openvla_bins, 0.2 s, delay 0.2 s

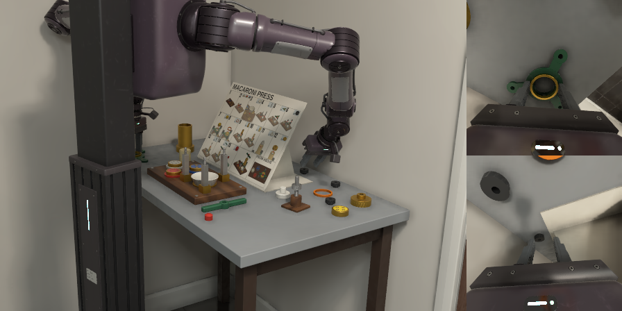R 249 24 1927, -31 58 75, -93 -1 -37, 38. L -358 -13 2137, -1 96 29, -43 25 -87, 58. Base. Camera 630, 2 -96 -29

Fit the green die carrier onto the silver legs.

125 125 138 130 127 125 87 128 128 128 128 128 128 110 128 128 128
